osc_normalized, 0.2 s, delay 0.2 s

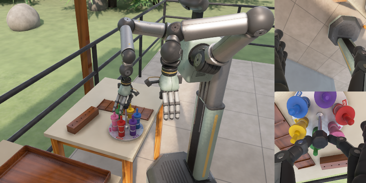R 454 49 191, 2 -2 -100, 73 69 0, 25, tips 0 -23 145, 23 79 145, 0 20 146, -23 84 143. L 337 448 438, 0 0 -100, 0 -100 0, 126, tips 0 76 145, 23 -74 147, 0 -74 147, -23 -74 147. Base. Camera 605 1230 974, -16 -85 -50, -98 18 1

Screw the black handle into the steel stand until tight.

[0.000, 0.000, 0.000, 0.000, 0.000, 0.000, 0.83, 0.000, -0.019, 0.007, 0.000, -0.011, 0.003, 0.000, 0.033, 0.014, 0.000, -0.011, 0.012, 0.000, 0.000, 0.000, 0.000, 0.000, 0.000, -1.00, 0.000, 0.000, 0.000, 0.000, 0.000, 0.000, 0.000, 0.000, 0.000, 0.000, 0.000, 0.000, 0.000, 0.000, 0.000]
